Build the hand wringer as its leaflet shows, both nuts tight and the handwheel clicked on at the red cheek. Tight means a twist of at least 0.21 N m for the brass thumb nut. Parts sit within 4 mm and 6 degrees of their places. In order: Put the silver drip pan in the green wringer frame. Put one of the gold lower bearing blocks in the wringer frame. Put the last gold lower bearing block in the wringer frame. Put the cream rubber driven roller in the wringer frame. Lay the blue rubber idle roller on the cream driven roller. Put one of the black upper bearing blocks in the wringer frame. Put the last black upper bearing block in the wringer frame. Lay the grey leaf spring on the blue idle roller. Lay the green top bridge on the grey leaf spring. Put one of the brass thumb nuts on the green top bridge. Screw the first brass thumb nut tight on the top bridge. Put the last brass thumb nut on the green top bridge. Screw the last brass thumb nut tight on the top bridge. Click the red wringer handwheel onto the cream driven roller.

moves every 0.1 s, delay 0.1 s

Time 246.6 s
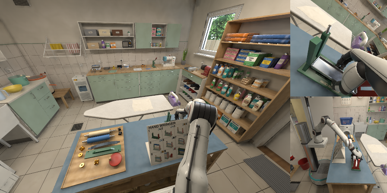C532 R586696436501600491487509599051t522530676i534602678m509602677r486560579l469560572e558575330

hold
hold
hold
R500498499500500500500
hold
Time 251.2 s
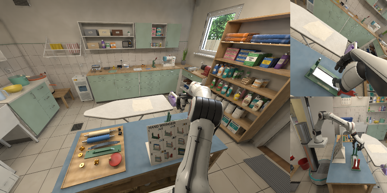C532 R579651434501599484484516597029t522541676i533591678m509591677r486557593l470556584e551561318

R438491479498491505500
R438494480499491505500
R438496479499492504500
R438497479498493504500
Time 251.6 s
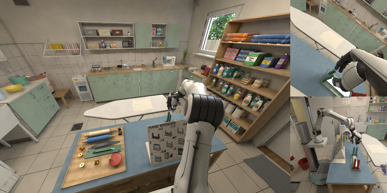C532 R558646426499599483472516595030t521541677i534593678m509593678r486557594l470556585e542553310

R438499479498493504500
R438500480499493504500
R439500479499493504500
R438501479499493504500
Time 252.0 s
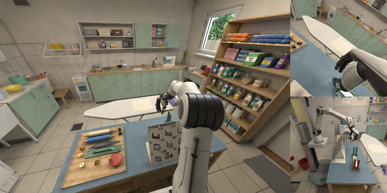C532 R528645417496598482460516590031t521541677i534593678m509593678r486557594l470556585e534548303

R438502479499494504500
R439503479499494504500
R439503479499494504500
R439504479499494504500
